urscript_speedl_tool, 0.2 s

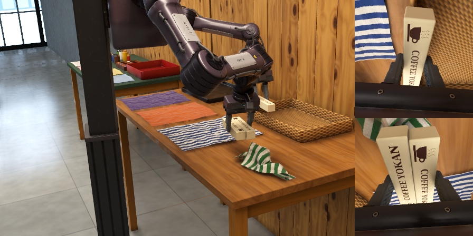R 180 482 1379, -6 94 33, -98 0 -19, 63. L 316 482 1678, 10 94 -33, 97 -1 26, 32. Base. Camera 588, -2 30 95, 100 6 0

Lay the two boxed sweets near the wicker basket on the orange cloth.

speedl(in_tool([0.000, 0.000, 0.000, 0.00, 0.00, 0.00]), a=5) # right
rq_move(114) # right
speedl(in_tool([-0.002, 0.000, 0.003, 0.00, 0.00, 0.00]), a=5) # left
rq_move(188) # left
set_base([0.018, 0.043, 0.05])
